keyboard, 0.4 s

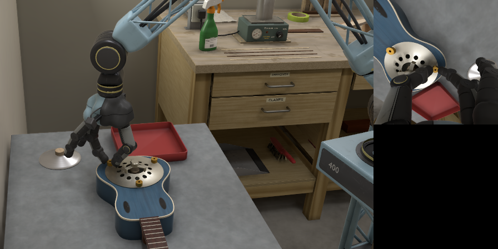R -147 694 1128, 0 100 0, -92 0 40, 10, tips 0 -18 175, 30 101 173, 0 15 178, -30 105 172. Camera 780, 3 46 89, 100 -7 0

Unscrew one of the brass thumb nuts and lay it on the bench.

> r1 q41 x10 ring 0 -1 0
